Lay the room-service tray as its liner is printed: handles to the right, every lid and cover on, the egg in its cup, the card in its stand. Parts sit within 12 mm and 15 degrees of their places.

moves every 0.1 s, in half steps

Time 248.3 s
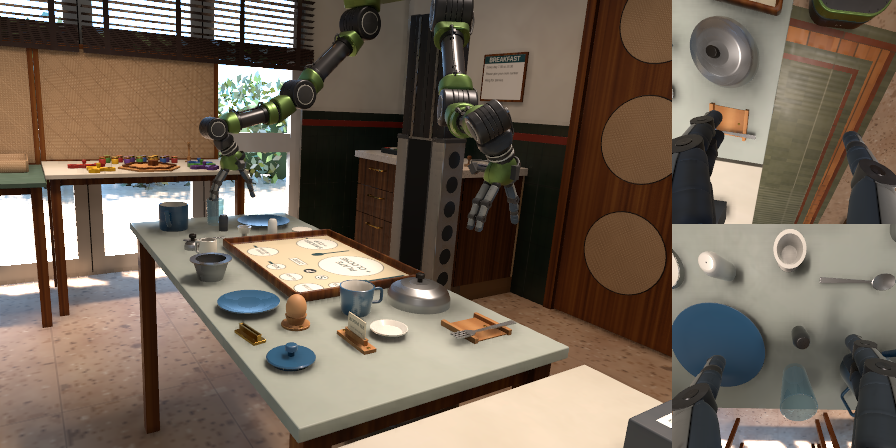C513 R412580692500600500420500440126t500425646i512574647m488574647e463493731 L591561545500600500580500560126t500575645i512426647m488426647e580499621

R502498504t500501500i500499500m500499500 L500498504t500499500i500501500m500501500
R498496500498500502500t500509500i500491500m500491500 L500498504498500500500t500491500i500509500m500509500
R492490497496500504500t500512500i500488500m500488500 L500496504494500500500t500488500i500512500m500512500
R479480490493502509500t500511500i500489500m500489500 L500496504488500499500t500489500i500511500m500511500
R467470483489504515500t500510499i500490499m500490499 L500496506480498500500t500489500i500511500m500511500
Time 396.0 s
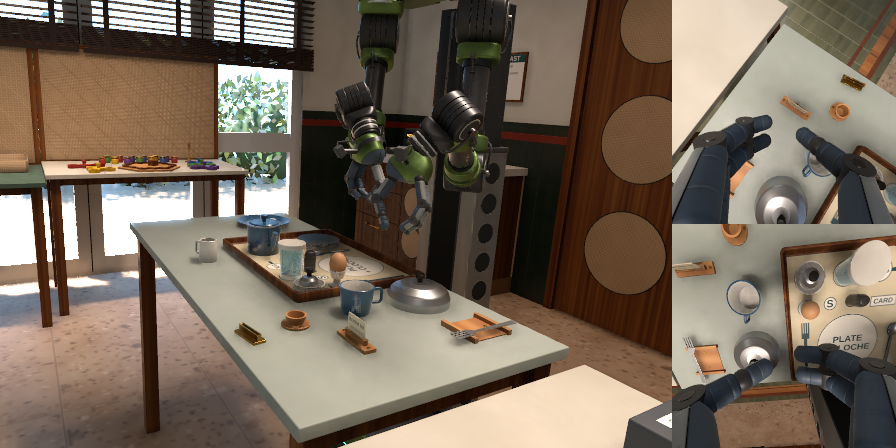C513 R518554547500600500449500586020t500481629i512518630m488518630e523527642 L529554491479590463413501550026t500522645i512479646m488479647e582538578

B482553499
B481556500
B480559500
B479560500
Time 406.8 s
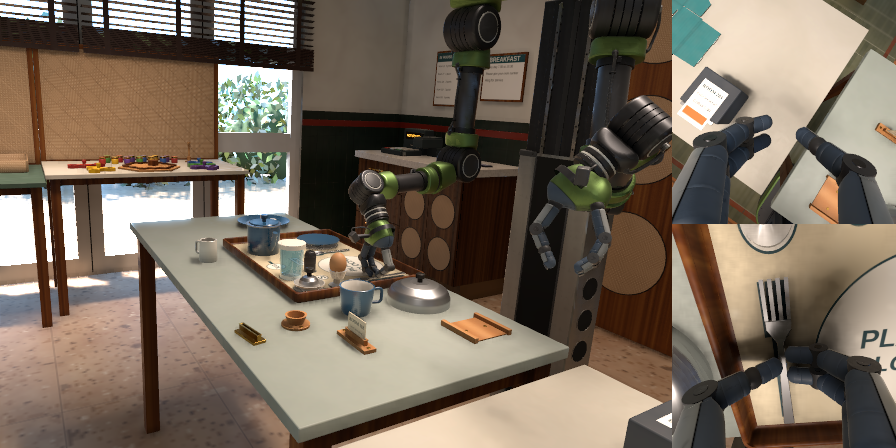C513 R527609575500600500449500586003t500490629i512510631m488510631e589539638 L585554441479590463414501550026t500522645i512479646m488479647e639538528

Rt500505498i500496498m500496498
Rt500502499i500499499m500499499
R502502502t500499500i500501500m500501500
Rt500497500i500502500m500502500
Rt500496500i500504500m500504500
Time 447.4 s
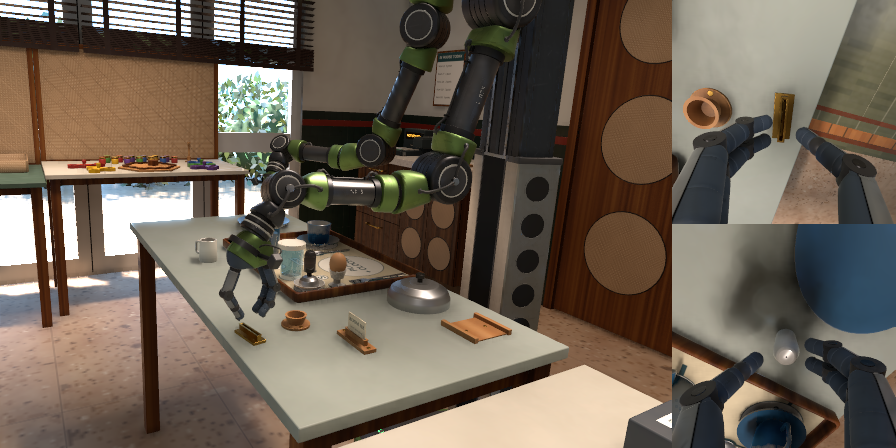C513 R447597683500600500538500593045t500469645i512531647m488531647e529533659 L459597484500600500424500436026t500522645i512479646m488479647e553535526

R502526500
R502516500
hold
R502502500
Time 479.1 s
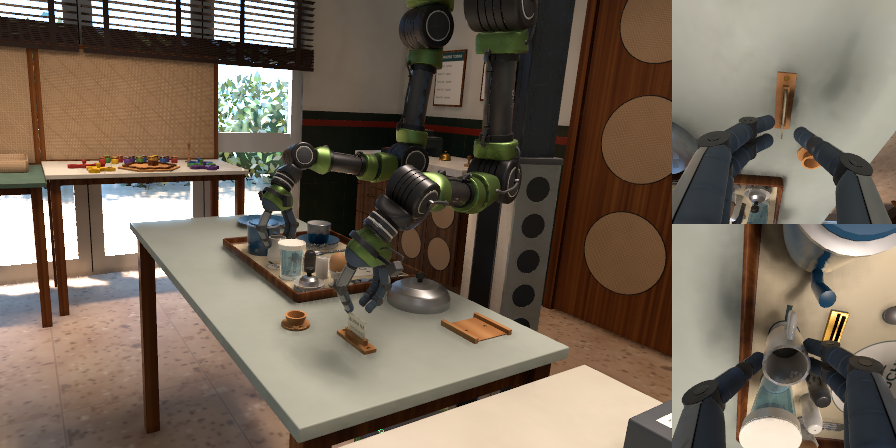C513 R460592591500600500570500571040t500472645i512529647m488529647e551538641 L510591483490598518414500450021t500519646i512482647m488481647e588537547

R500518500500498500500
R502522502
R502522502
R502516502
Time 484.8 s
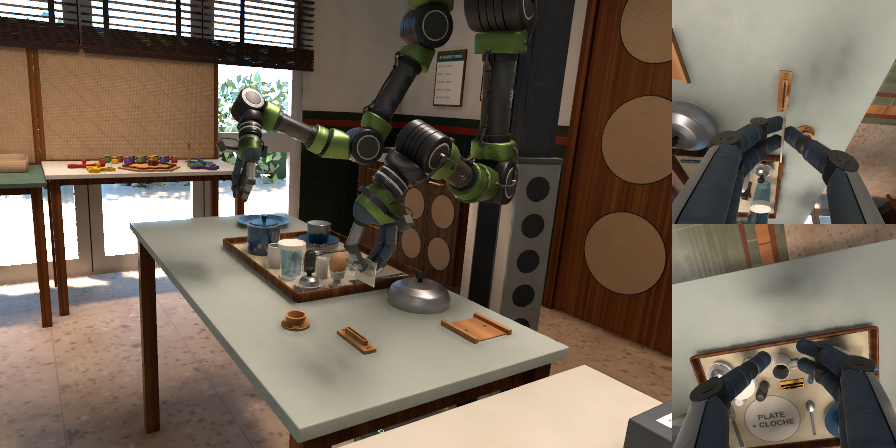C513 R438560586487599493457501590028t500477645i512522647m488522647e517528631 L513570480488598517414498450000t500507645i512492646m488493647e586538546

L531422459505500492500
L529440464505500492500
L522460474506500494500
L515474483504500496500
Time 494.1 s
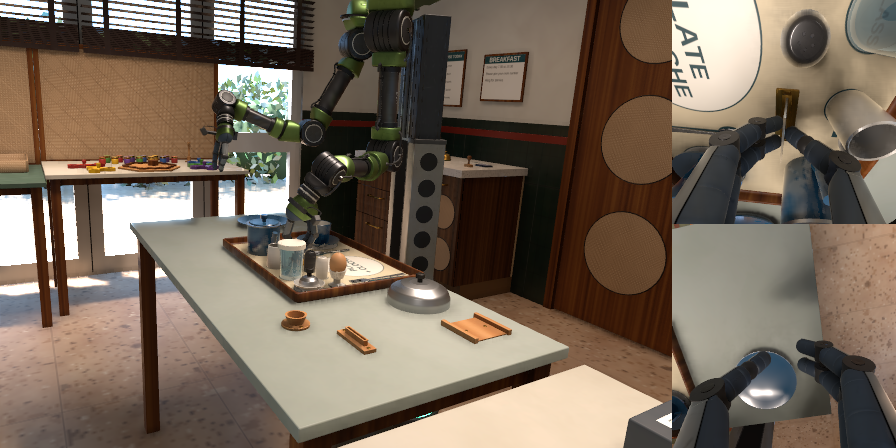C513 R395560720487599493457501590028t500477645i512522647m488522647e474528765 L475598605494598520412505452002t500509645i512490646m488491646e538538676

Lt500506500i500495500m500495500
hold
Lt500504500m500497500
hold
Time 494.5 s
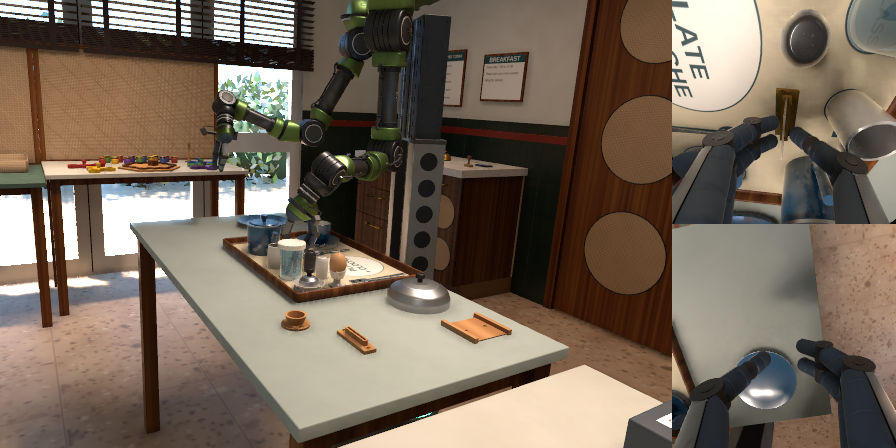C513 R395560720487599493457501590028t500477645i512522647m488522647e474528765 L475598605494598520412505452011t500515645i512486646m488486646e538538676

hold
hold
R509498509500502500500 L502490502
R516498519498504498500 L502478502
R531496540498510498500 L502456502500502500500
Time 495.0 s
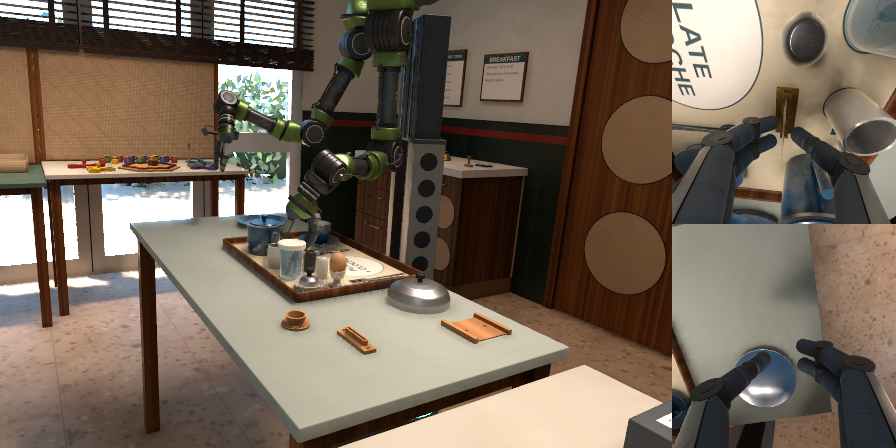C513 R396560722487599493459501591028t500477645i512522647m488522647e475529766 L475596605494598520412505453014t500516645i512486646m488485646e538538676

R545494559496516496500 L500434504498506500500
R560494580493526492500 L497408514498514500500
R569494593491534491500 L494392529496522502500t500503500i500496500m500496500
R569494593489540489500 L488388551496528502500
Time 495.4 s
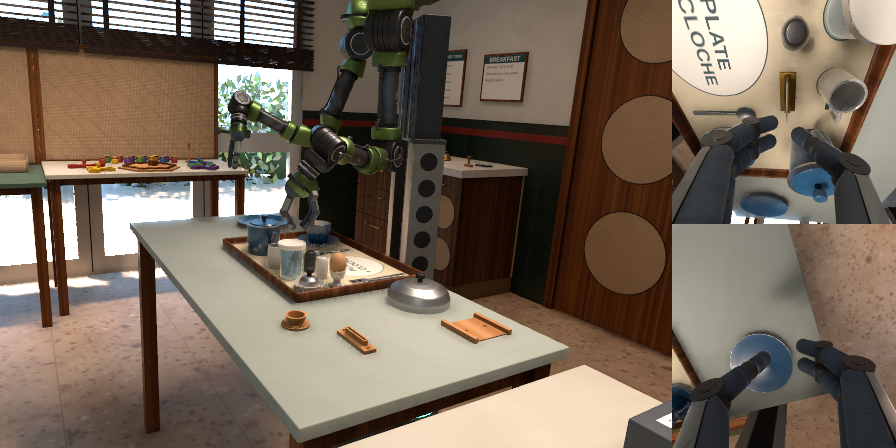C513 R406559736490599491474507596028t500477645i512522647m488522647e485534772 L474580607496598519408503461016t500517645i512484646m488484646e538538676

R565494587489542489500 L481396570496532502500t500504500i500495500m500496500
R560496580487544489500 L475412588496536502500t500505500i500495500m500495500
R558496576487544491500 L472426599498538504500
R558496578487544491500 L470444605498542506500
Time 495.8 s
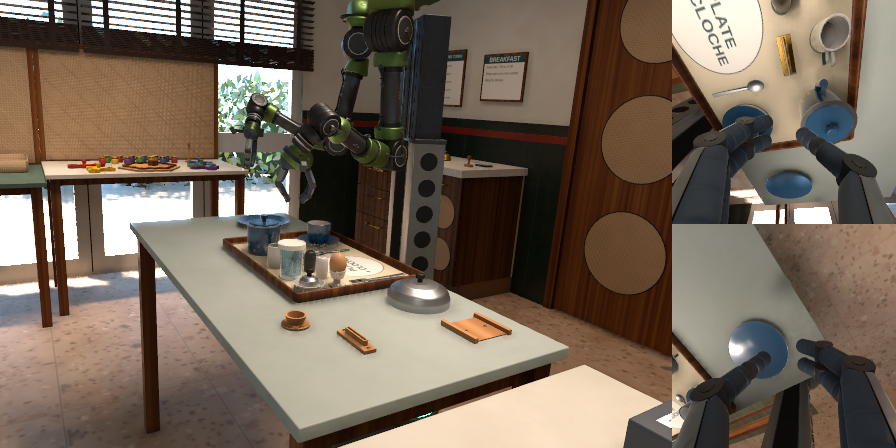C513 R417558750493599485502516599028t500477645i512522647m488522647e499538777 L469565623498599517402501482026t500522645i512479646m488479646e541538678

R562496579487542493500 L470456607498544506500
R569498589485542493500 L472468604496544506500
R571500593488538495500 L474474600496544506500
R565502585490532497500 L475482594498544506500
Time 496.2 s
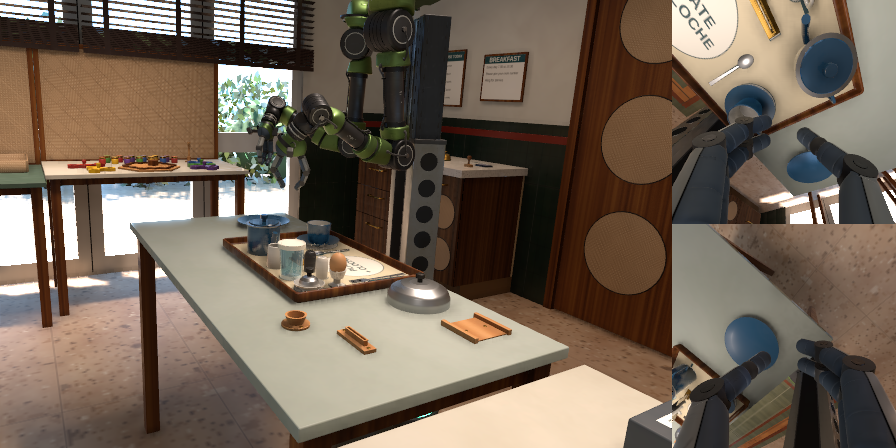C513 R427558764492597478524523594028t500477645i512522647m488522647e515539778 L464560639499599515400498505027t500523645i512478646m488478646e546537678

R556506570494522498500 L475486590499546508500
R540510547496514498500 L475492586501544508500
R524512530498508500500 L476492584501544508500
R511508515 L476494580501544508500
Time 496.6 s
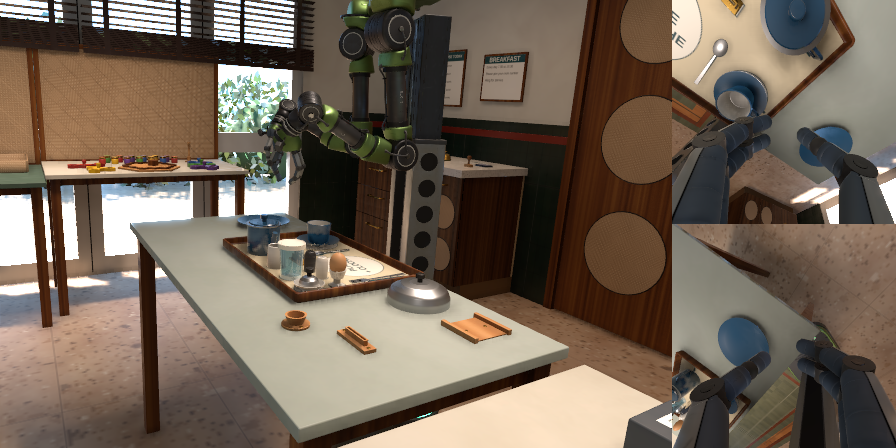C513 R435559774490596476535526590028t500477645i512522647m488522647e522538775 L459558657499599514407494536028t500523645i512478646m488478646e548537676

L478496580501544508500
L478498578501544508500
L480498578501544508500
L480498578503546508500
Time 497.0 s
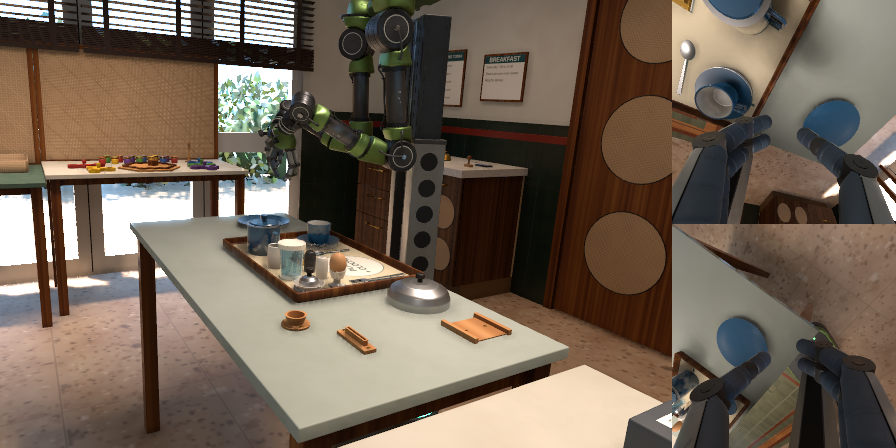C513 R435560774490597476535526590028t500477645i512522647m488522647e523538774 L455557671498599514421490560028t500523645i512478646m488478646e547538673

L480498578503544508500
L478500578503544508500
L478500580503544508500
L478500582505546508500
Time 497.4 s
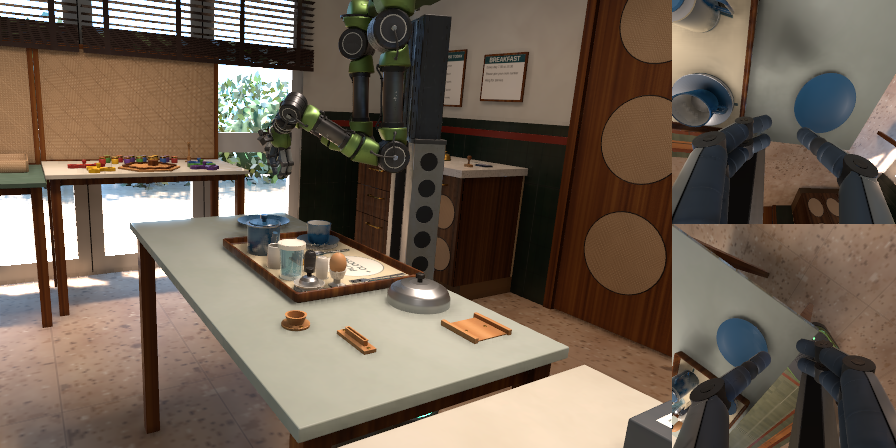C513 R435560774490597476535526590028t500477645i512522647m488522647e523538774 L451557685498599515441486579028t500523645i512478646m488478646e543538670

L478498584505544508500
L477498586504544506500
L475498590504544506500
R504498500 L473498594506544506500
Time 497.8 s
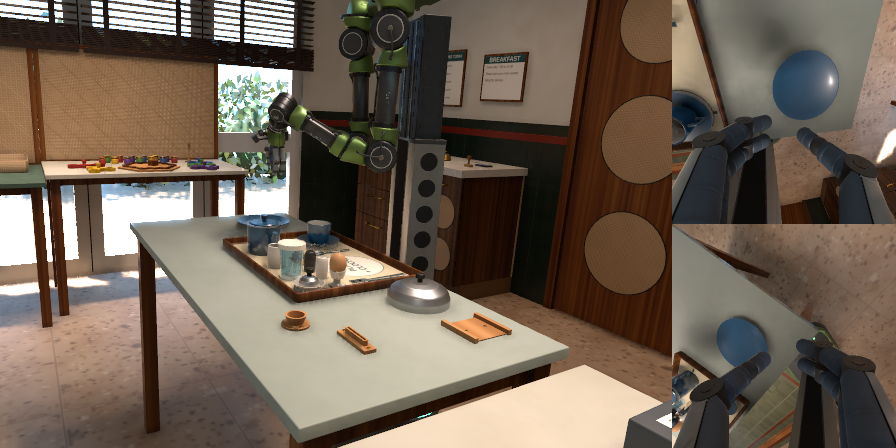C513 R435560774490597476535526590028t500477645i512522647m488522647e523538774 L446557701499598518465483592028t500523645i512478646m488478646e534539669

L472500601506544506500
L470500609506544506500
L467500617506544506500
L465500621506542506500
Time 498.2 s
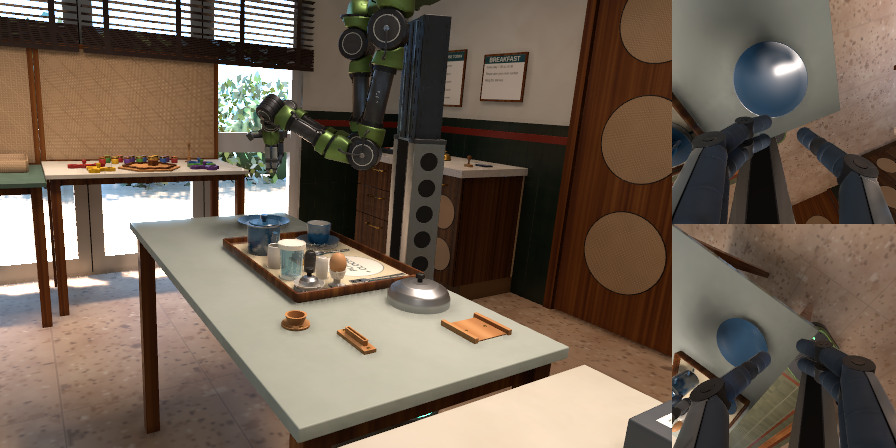C513 R435560774490597476535526590028t500477645i512522647m488522647e523538774 L440558720501598521492479597028t500523645i512478646m488478646e521538672

L465500623508538503500
L465502621506534504500
L467504617506530504500
L472504601506524504500
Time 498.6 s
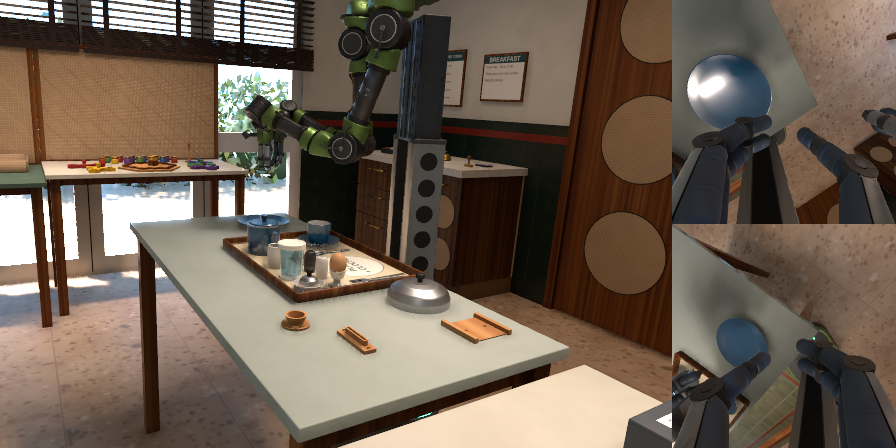C513 R435560775490597476535526590028t500477645i512522647m488522647e523538774 L434558742504597524513476596028t500523645i512478646m488478646e507534679

L478506580504518502500
L486506553504512502500
L493506533502508502500
L499504514
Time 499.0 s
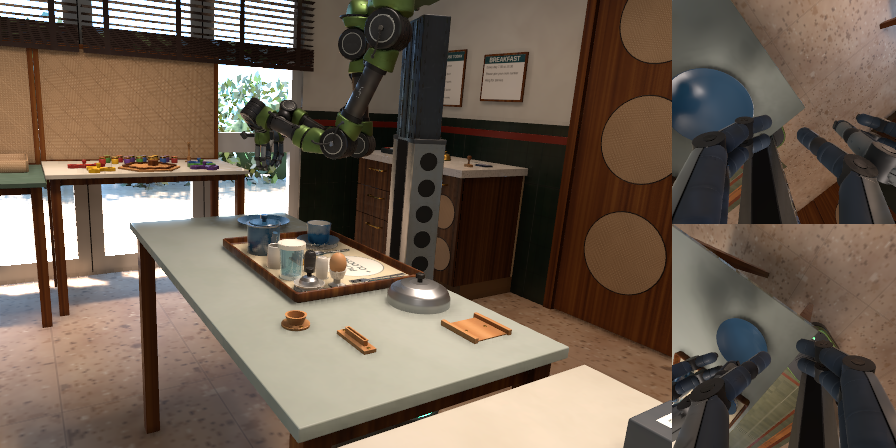C513 R435560775490597476535526590027t500477645i512522647m488522647e523538774 L431560752505597525520475595027t500523645i512478646m488478646e501531685

hold
hold
hold
Rt500498500 Lt500502500 B500501501
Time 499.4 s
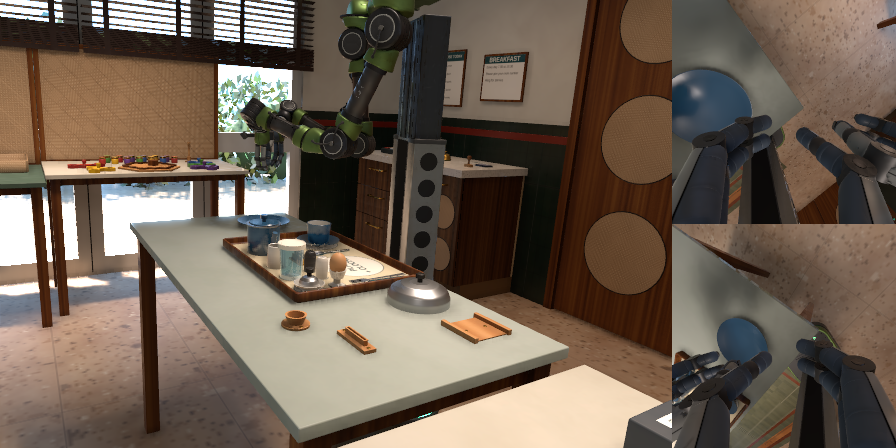C513 R435560775490596475535527590027t500478645i512522647m488522647e523538774 L431560752505596526521474594027t500522645i512478646m488478646e500531685

B499504509
R502498496502500500500 B498509525
Rt500497500 B497514542
B496519556
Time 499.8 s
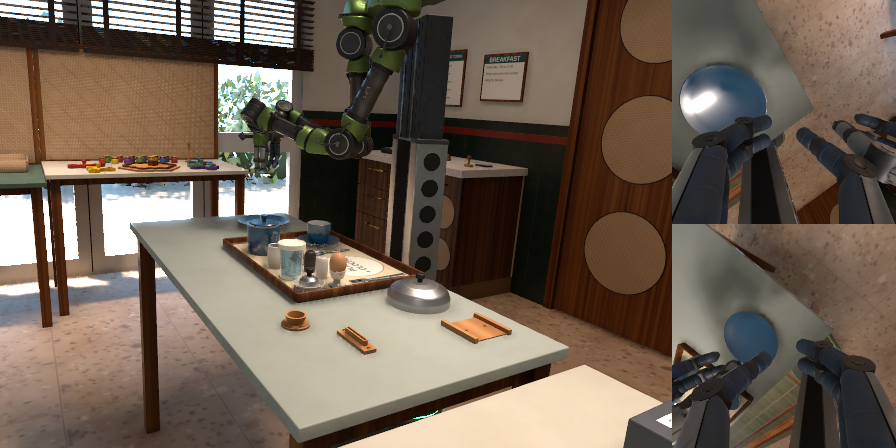C513 R433560762492596474528527592027t500478645i512522647m488522647e521538770 L431560739503597526512474596027t500522645i512478646m488478646e505531679

L504498494 B496523564
Lt500503500 B495524567
Rt500497501 B495523564
B496520556
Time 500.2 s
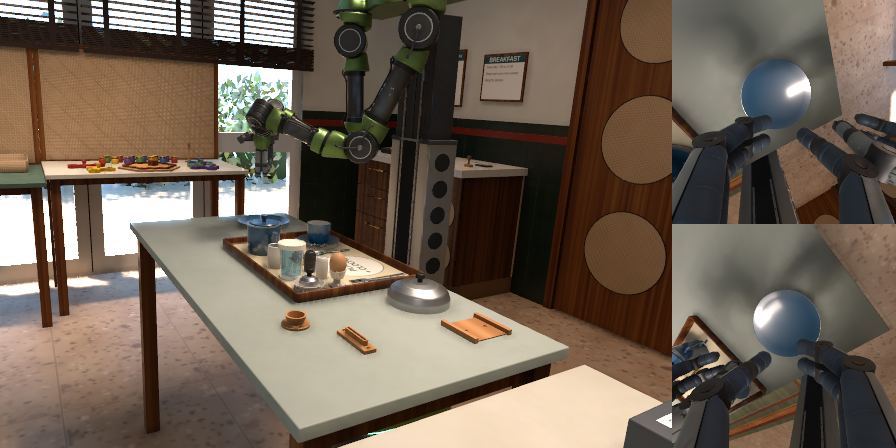C513 R433560729497596474509526596028t500477646i512522647m488522647e518538755 L435560706498596527494473596028t500523645i512478646m488478646e519531663

Lt500502501 B497515544
Lt500502501 B498509528
Rt500498500
hold
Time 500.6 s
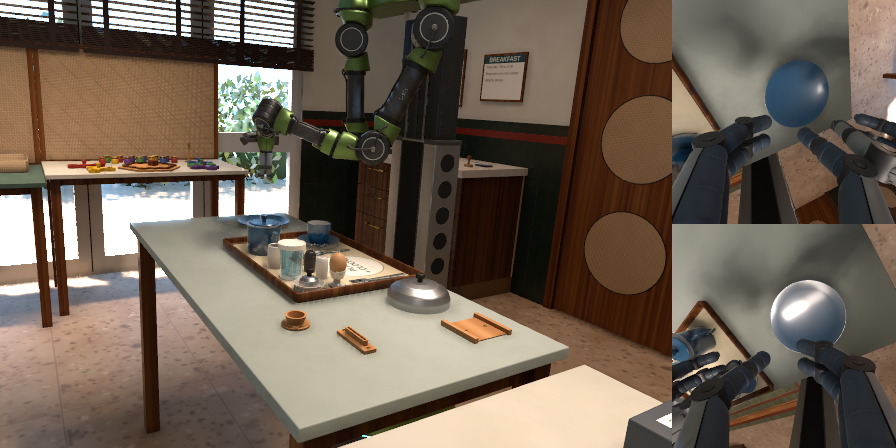C513 R434559718499596474503526596028t500476646i512522647m488522647e517538749 L438560696496596527487473595028t500524646i512478646m488478646e526531657

hold
hold
Rt500498499
hold
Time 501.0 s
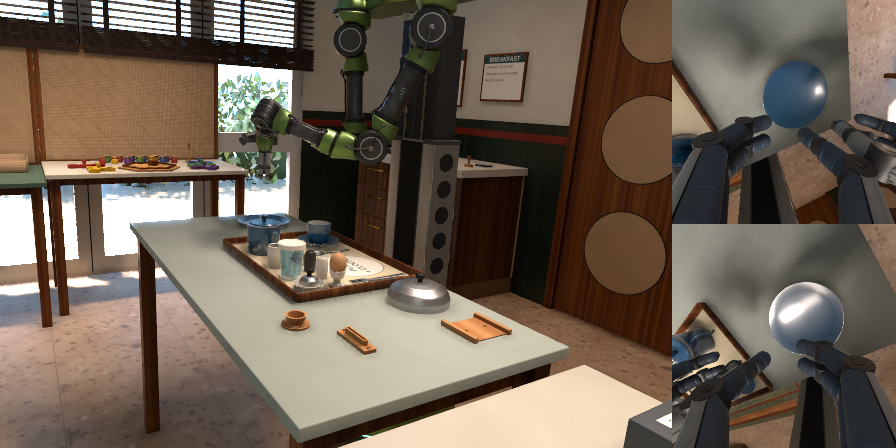C513 R434560719499596473503527596028t500477645i512522647m488522647e517538749 L438560697496596526487474596028t500524646i512478646m488478646e526531657

Rt500498499
Rt500498500
Lt500501499
hold
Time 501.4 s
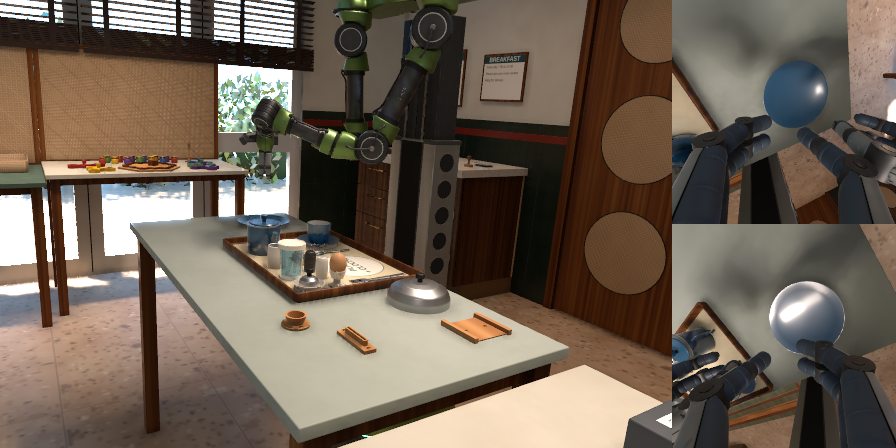C513 R434560719499596473503527596028t500477645i512522647m488522647e517538749 L438560696496596526487473596028t500523646i512478646m488478646e526531657

hold
Rt500498501
R506500498 L502502500
R504504504 L502508500
R505510516 L498520500498500498500
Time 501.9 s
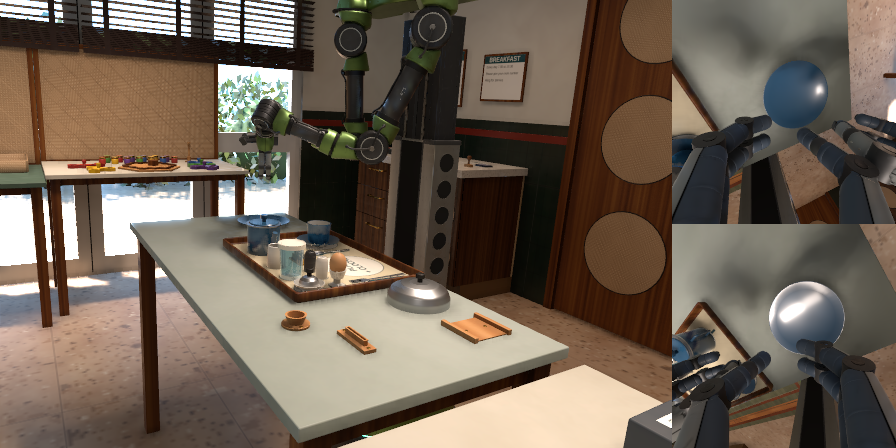C513 R434560719499596473503527596028t500476646i512522647m488522647e517538749 L438560696496596526487473596028t500523645i512478646m488478646e526531657

R506520532 L494540500498502498500
R506534550 L492562501498506498500
R505548568502498500500t500501500 L492586499498510500500t500499500
R506564578502496500500 L492604499500512500500
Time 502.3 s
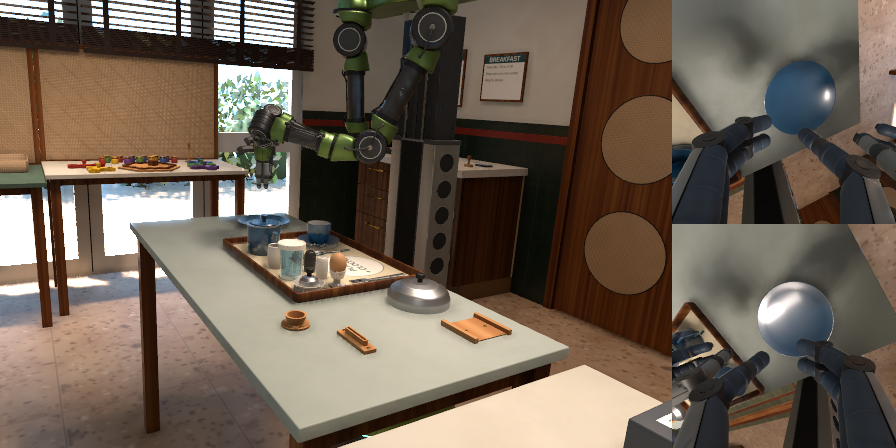C513 R434565727499596474502526596029t500475646i512522647m488522647e518538748 L436570697498597525490475596029t500524645i512478646m488478646e524531657

R506580576 L496612498500512500500
R505594564502496500500 L498606498500512500500
R503600544 L500590498498510502500
R504598528 L502570500
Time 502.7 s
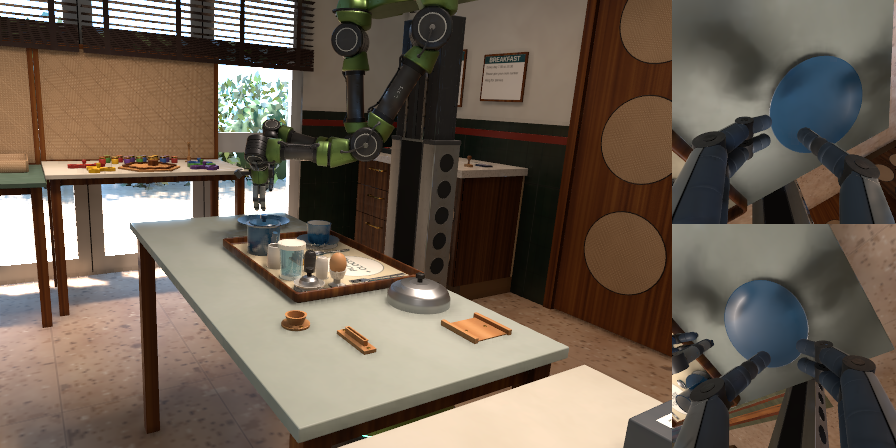C513 R435581739500597474500526597028t500476646i512522647m488522647e517538746 L435589696500597525497475597028t500523645i512478646m488478646e521529657

R503584516502498502500 L502546500500504502500
R505566508 L504528500
R502544504
R502526500
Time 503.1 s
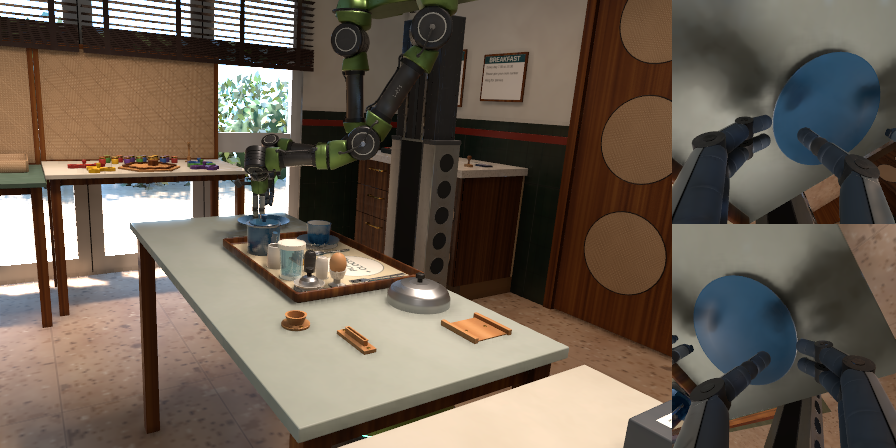C513 R435595741500597475499525597028t500476646i512522647m488522647e517538746 L435596697500597525499475597028t500523645i512478646m488478646e519528657

R502512500
hold
hold
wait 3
R504498498 L504498498
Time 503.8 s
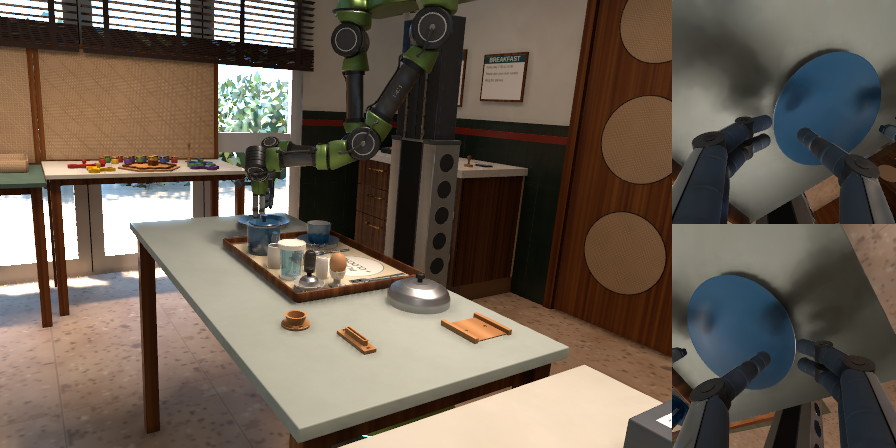C513 R435596741500597475499525597028t500476646i512522647m488522647e517538746 L435596697500597525499475597028t500523645i512478646m488478646e519528658

hold
R504498498
L502500498
hold
hold
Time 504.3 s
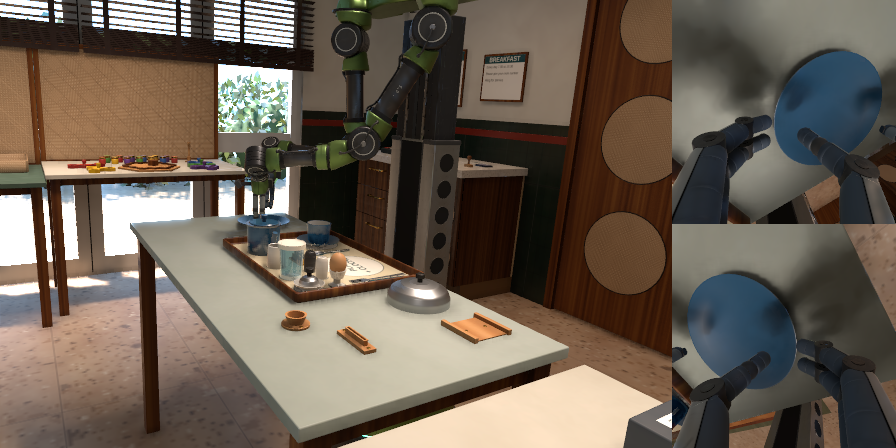C513 R435596741500597475499525597028t500476646i512522647m488522647e517538746 L435596696500597525499475597028t500523645i512478646m488478646e519528657

R500506500 L502506500
R500514502 L502514500
R498528502498500500500 L502528500
R500538502 L502536500
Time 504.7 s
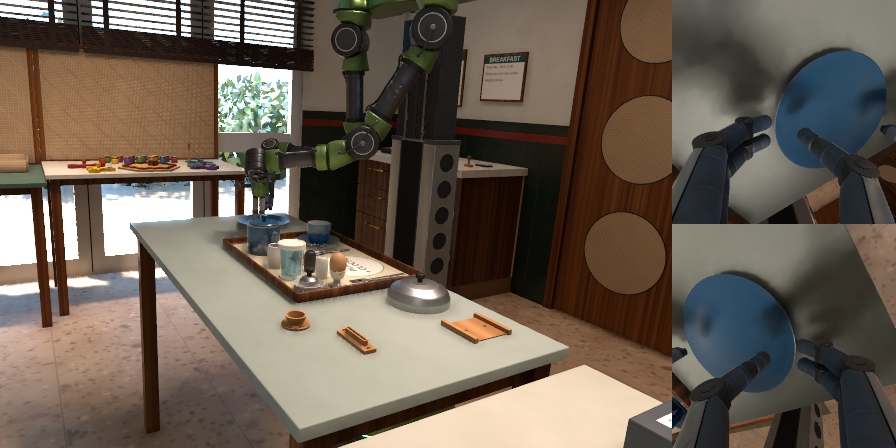C513 R435599741500597475499525597028t500476646i512522647m488522647e516538746 L435599696500597525499475597028t500523645i512478646m488478646e519528657

R500538502 L502536500
R502532500 L502530500
R502520500 L502520500
R504512498t500505500i500496500m500496500 L504512500t500497500i500504500m500504500
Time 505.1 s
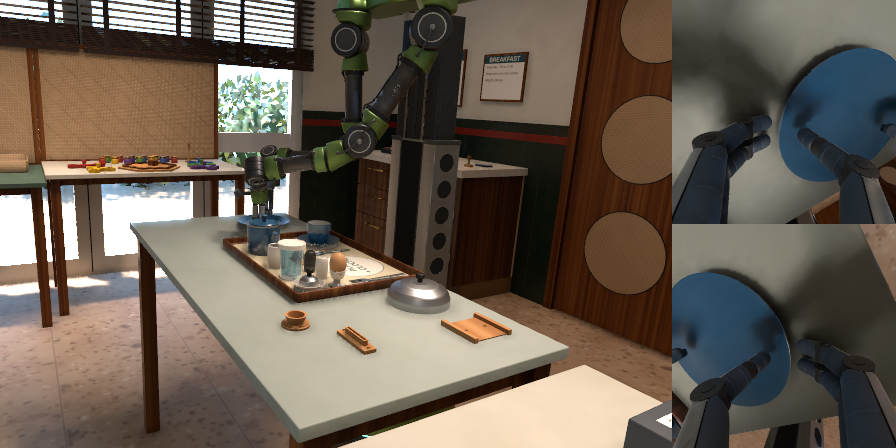C513 R434605742500597474499526597028t500476646i512522647m488522647e515538747 L435605696500597525499475597028t500523645i512478646m488478646e516526658

R504506496t500506500i500495500m500495500 L502506502t500496500
R504504494t500506500m500495500 L502504506i500504500m500504500
R501504492t500506500i500495500m500495500 L503502508t500496500i500504500m500505500
R502502494t500506500i500495500m500495500 L502502506t500496500i500504500
